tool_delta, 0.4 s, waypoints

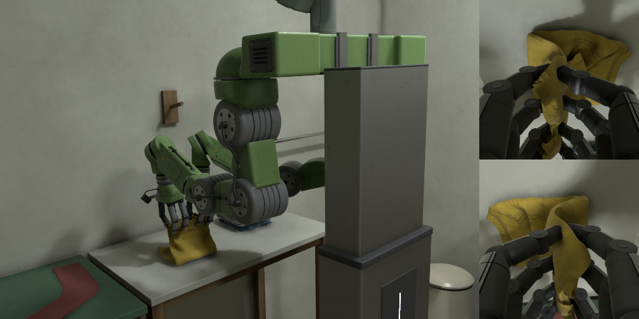R -148 475 1377, -6 99 -10, 60 -5 -80, 0, tips 19 -2 140, 18 13 146, -18 10 145, -18 -7 143. L -219 475 1326, 11 99 3, -60 4 80, 0, tips 19 4 141, 18 -11 146, -18 -9 144, -18 7 143. Base. Camera 579, -1 20 98, 100 4 0

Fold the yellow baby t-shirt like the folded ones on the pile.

R500471517501500500500t500517489i500460472m500462474r500534477 L504529517t500481489i500541471m500535476r500467477
